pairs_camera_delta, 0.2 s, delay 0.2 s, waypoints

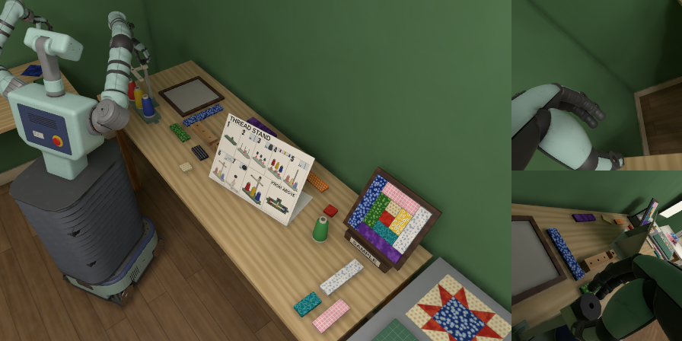R -543 -530 1917, 1 69 72, 84 38 -38, 37, tips 12 14 105, 20 64 105, 5 65 106. L -1053 -681 1999, -2 70 71, -36 66 -66, 40, tips 13 -13 105, 20 -65 105, 6 -66 105. Base. Camera 1287, 1 -69 -72

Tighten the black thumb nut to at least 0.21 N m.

R: position x=+0 y=-8 z=-11 grip=+4 thumb thumb_x=+0 thumb_y=-3 thumb_z=+0 index index_x=+0 index_y=+3 index_z=+0 middle middle_x=+0 middle_y=+2 middle_z=+0 | L: position x=+0 y=+0 z=-1 grip=+1 thumb thumb_x=+0 thumb_y=+0 thumb_z=+0 index index_x=+0 index_y=+0 index_z=+0 middle middle_x=+0 middle_y=+0 middle_z=+0 | base forward=+0 left=+0 turn_left=+0.0
